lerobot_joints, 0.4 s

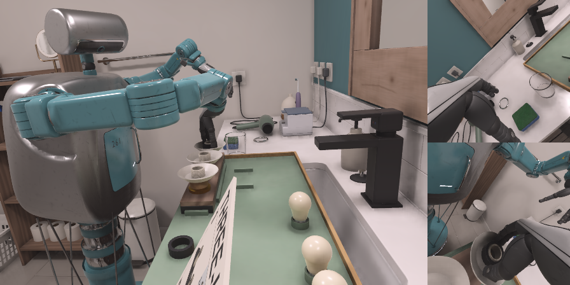R joints 103 16 -89 90 118 -63 -45, 426 53 111, 1 0 -100, -40 92 0, 57, tips 15 11 124, 24 83 125, 6 83 125. L joints 121 82 -81 129 -96 87 -132, 428 333 227, 0 0 -100, -100 0 0, 96, tips 15 12 123, 21 -106 124, 4 -106 125. Torso joints 258. Base. Camera 567 -836 368, -14 95 -28, 99 11 -9
{"right_j1.pos": 102.7, "right_j2.pos": 16.0, "right_j3.pos": -89.5, "right_j4.pos": 90.2, "right_j5.pos": 117.8, "right_j6.pos": -63.5, "right_j7.pos": -45.0, "right_grip.pos": 59, "right_thumb_x.pos": 14.9, "right_thumb_y.pos": 10.8, "right_thumb_z.pos": 124.5, "right_index_x.pos": 23.6, "right_index_y.pos": 82.7, "right_index_z.pos": 125.5, "right_middle_x.pos": 6.5, "right_middle_y.pos": 82.8, "right_middle_z.pos": 125.5, "left_j1.pos": 120.9, "left_j2.pos": 81.5, "left_j3.pos": -80.7, "left_j4.pos": 129.3, "left_j5.pos": -95.8, "left_j6.pos": 86.6, "left_j7.pos": -132.2, "left_grip.pos": 100, "left_thumb_x.pos": 15.2, "left_thumb_y.pos": 12.0, "left_thumb_z.pos": 123.1, "left_index_x.pos": 21.2, "left_index_y.pos": -105.7, "left_index_z.pos": 124.2, "left_middle_x.pos": 4.1, "left_middle_y.pos": -106.2, "left_middle_z.pos": 125.3, "t1.pos": 258.5, "forward.pos": 0.0, "left.pos": 0.0, "turn_left.pos": 0.0}

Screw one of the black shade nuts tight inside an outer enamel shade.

{"right_j1.pos": 100.3, "right_j2.pos": -1.3, "right_j3.pos": -85.2, "right_j4.pos": 63.0, "right_j5.pos": 124.8, "right_j6.pos": -97.3, "right_j7.pos": -92.8, "right_grip.pos": 59, "right_thumb_x.pos": 15.0, "right_thumb_y.pos": 11.0, "right_thumb_z.pos": 124.5, "right_index_x.pos": 23.5, "right_index_y.pos": 82.8, "right_index_z.pos": 125.5, "right_middle_x.pos": 6.5, "right_middle_y.pos": 83.3, "right_middle_z.pos": 125.5, "left_j1.pos": 121.1, "left_j2.pos": 81.5, "left_j3.pos": -80.6, "left_j4.pos": 129.2, "left_j5.pos": -95.6, "left_j6.pos": 86.8, "left_j7.pos": -132.3, "left_grip.pos": 100, "left_thumb_x.pos": 15.2, "left_thumb_y.pos": 12.0, "left_thumb_z.pos": 123.1, "left_index_x.pos": 21.2, "left_index_y.pos": -105.7, "left_index_z.pos": 124.2, "left_middle_x.pos": 4.1, "left_middle_y.pos": -106.2, "left_middle_z.pos": 125.3, "t1.pos": 257.2, "forward.pos": 0.1, "left.pos": 0.0, "turn_left.pos": 0.0}
